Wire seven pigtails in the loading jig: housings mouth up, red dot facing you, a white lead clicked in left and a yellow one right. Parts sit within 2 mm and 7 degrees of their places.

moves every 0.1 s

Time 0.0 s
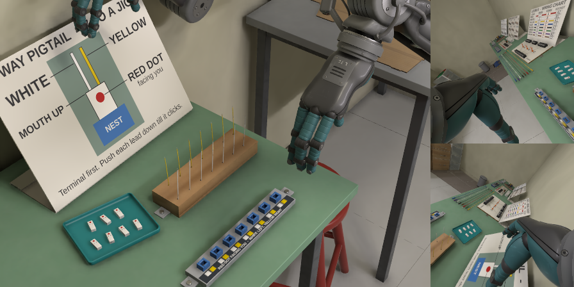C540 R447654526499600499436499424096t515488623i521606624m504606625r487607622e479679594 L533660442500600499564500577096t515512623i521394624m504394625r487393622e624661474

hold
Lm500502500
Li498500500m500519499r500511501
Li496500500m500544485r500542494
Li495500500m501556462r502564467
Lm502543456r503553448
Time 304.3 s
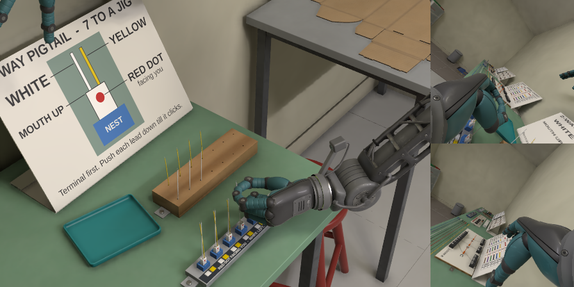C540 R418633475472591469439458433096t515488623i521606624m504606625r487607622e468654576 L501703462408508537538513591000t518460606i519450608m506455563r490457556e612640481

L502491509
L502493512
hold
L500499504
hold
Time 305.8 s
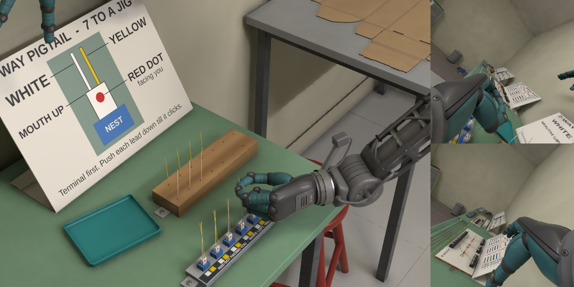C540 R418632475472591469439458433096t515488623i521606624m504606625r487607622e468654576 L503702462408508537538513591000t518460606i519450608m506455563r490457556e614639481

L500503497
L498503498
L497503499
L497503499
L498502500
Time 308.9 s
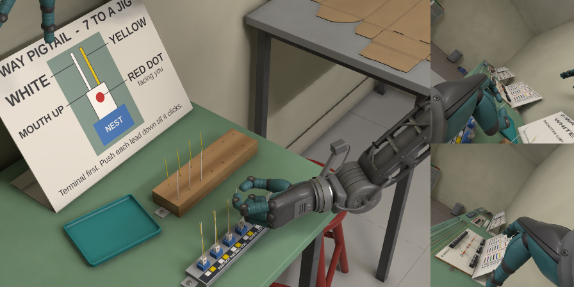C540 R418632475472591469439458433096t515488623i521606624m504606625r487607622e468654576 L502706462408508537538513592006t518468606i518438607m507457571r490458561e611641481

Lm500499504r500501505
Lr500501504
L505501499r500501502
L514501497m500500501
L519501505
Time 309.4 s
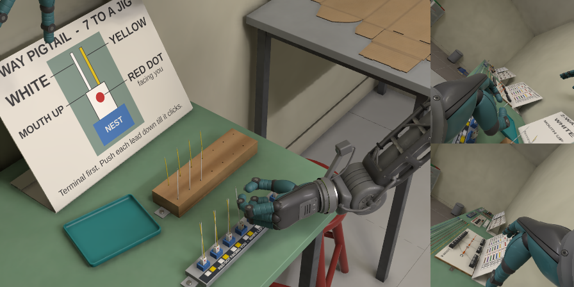C540 R418632475472591469439458433096t515488623i521606624m504606625r487607622e468654576 L505706461408508537538513591006t518468606i518438608m507457574r490460566e612640481

L516503521500500501500
L507504537501500502500
L497505546501500502500
L488505547501501502500
L480506545501501502500
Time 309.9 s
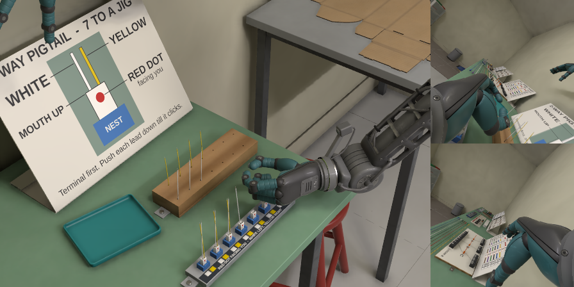C540 R418633475472591469439458433096t515488623i521606624m504606625r487607622e468654576 L506708481408505538538513591006t518468606i518438608m507457574r490460566e612640489

L474505544501501503500
L472505545e475511526
L473505543501500502500
L475505538501500502500
L477504530
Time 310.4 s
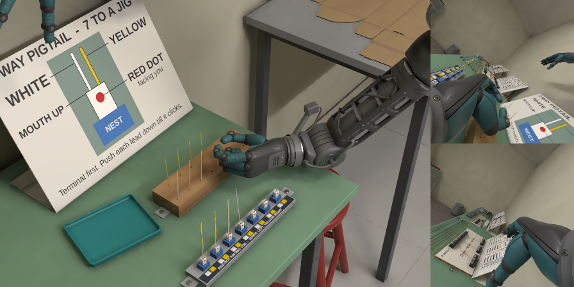C540 R418633475472591469439458433096t515488623i521606624m504606625r487607622e468654576 L493711502408500538538513592006t518468606i518438608m507457574r490460566e600645501

L480502520
L483501513
L484500508
L487500505
L493500502
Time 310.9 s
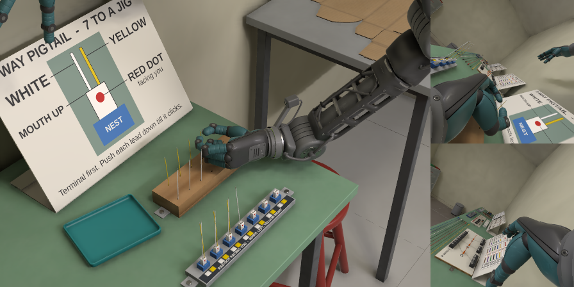C540 R418632475472591469439458433096t515488623i521606624m504606625r487607622e468654576 L485711507408500538538513592006t518468606i518438608m507457574r490460566e593648505

hold
L501500500
hold
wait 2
Lt500495500i500505500
hold
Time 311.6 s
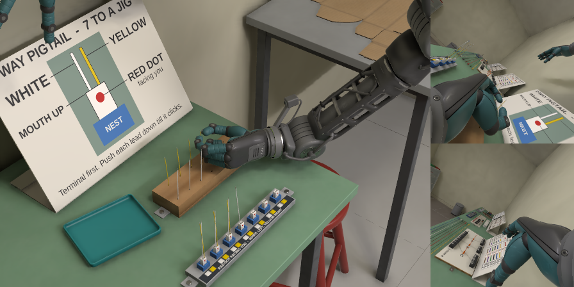C540 R418632475472591469439458433096t515488623i521606624m504606625r487607622e468654576 L485711508408500538538513592003t518466606i518440608m507457574r490460566e593648505

Li501505500
Li501505500
Li501505500
Lt500504500i500505500
Lt500501499i500502499
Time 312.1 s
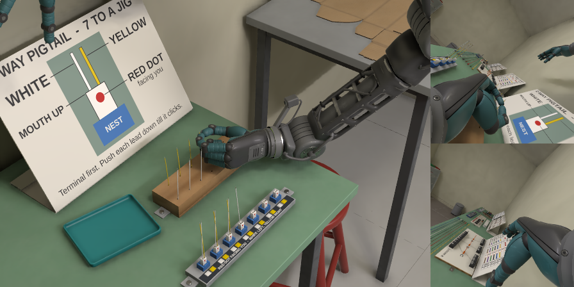C540 R418632475472591469439458433096t515488623i521606624m504606625r487607622e468654576 L485711508408500538538513592000t518465606i519447608m507457574r490460566e593648505

Lt500497498i500504497m500500497r500500498
Lt500496500i500501499m499500500r500500501
Lt500496501r500500501
Lt500497501i500500501m500500502
Lt500496500
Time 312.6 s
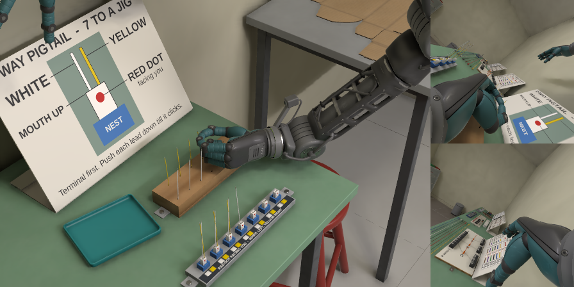C540 R418632475472591469439458433096t515488623i521606624m504606625r487607622e468654576 L485711508408500538538513592000t517461607i519448608m506457574r490460566e593648505

Lt500500499
Lt500497498i500503498m500500499r500500499
Lt501496497i501505497m500500497r500500497
Lt501496498i501504498
Lm500500497r500500497
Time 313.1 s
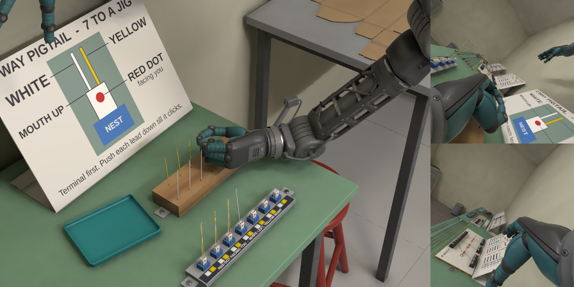C540 R418632475472591469439458433096t515488623i521606624m504606625r487607622e468654576 L485711508408500538538513592000t518460606i520449607m507457571r490460564e593648505

Lm500500497r500500497
Lm500500497
Lm500500497r500500497
hold
L500499500m500499498r500499498
L500494500
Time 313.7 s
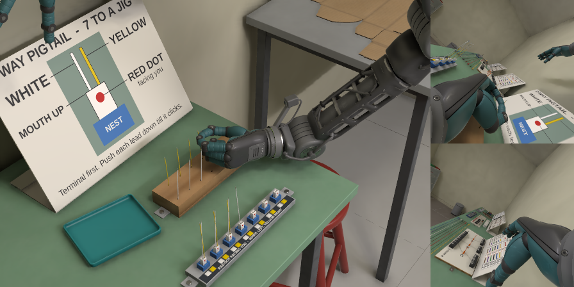C540 R418632475472591469439458433096t515488623i521606624m504606625r487607622e468654576 L485711508408500538538513592000t518460606i520449607m507456567r490459559e593648505

L500488500
L501482500
L502478499
L504480498
L507485496
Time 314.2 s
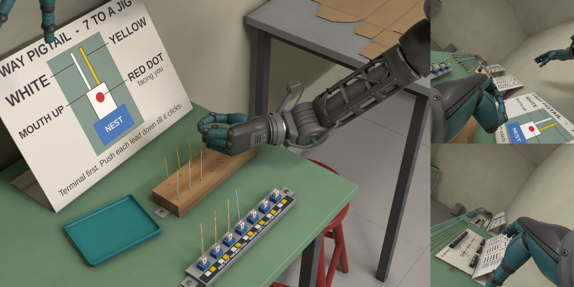C540 R418632475472591469439458433096t515488623i521606624m504606625r487607622e468654576 L486702507408501538538513592000t518460606i520449607m507456566r490459559e600644506

L517492493
L528497488
L534499478
L534500469
L528499460
